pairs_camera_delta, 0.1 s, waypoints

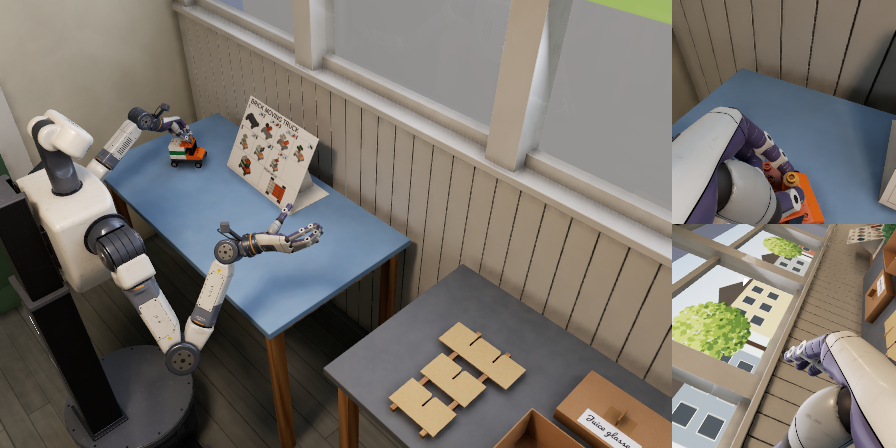R -91 -19 1637, 69 -68 23, 66 47 -59, 96, tips 15 -12 123, 21 106 124, 4 106 125, -13 107 122, -28 104 102. L -581 -341 2414, 62 63 47, -8 65 -76, 4, tips 16 -33 124, 16 -59 125, 7 -45 63, -10 -43 56, -22 -41 51. Base. Camera 1410, -2 -76 -65

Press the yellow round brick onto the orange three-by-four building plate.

R: position x=+0 y=+0 z=+1 rotation rx=+0.0 ry=-0.5 rz=-0.4 | L: position x=+0 y=-1 z=-1 rotation rx=-0.1 ry=-0.1 rz=+0.2 grip=-4 thumb thumb_x=-1 thumb_y=-8 thumb_z=-2 index index_x=+1 index_y=+7 index_z=-3 middle middle_x=+0 middle_y=+0 middle_z=+0 ring ring_x=+0 ring_y=+0 ring_z=+0 little little_x=+1 little_y=+0 little_z=+0 | base forward=+0 left=+0 turn_left=+0.0
